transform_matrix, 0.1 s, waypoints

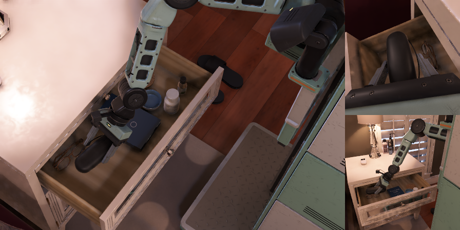R 572 411 728, 12 66 -74, 98 -17 0, 69. Camera 58 910 2216, 23 -43 -87, -82 -56 6
matrix: 0.127 0.985 0.117 0.572 0.732 -0.173 0.659 0.411 0.670 0.002 -0.743 0.728; gripper: 0.069

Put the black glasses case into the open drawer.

matrix: 0.121 0.986 0.113 0.572 0.733 -0.166 0.660 0.412 0.670 0.003 -0.743 0.628; gripper: 0.060
